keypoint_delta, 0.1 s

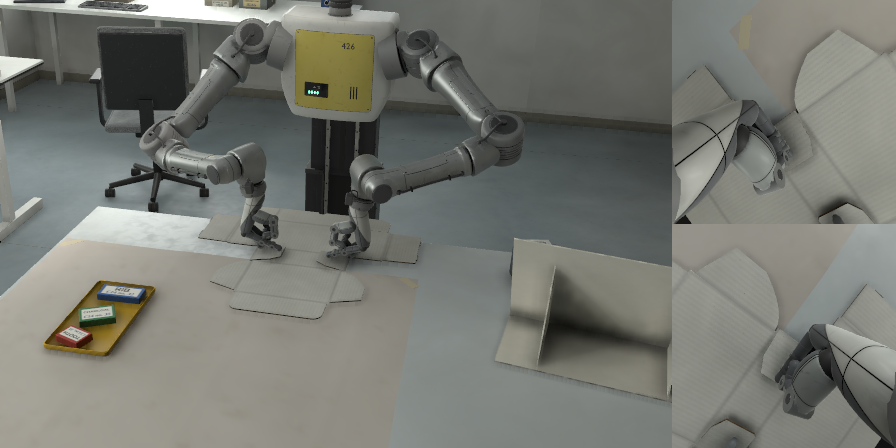R -116 952 1818, 73 67 -14, -66 74 13, 0, tips 23 48 87, 19 49 134, 7 47 80, -11 44 71. L 19 954 1793, -73 66 14, -65 -75 13, 0, tips 22 -48 87, 19 -49 134, 6 -47 80, -11 -43 71. Base. Camera 975, 1 44 90, 100 -3 0

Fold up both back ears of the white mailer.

R497492501t500500500i499504501m500500500r500500500 L504491500501501499501501499t500500500i499497501m501500501r500500500 B500500500
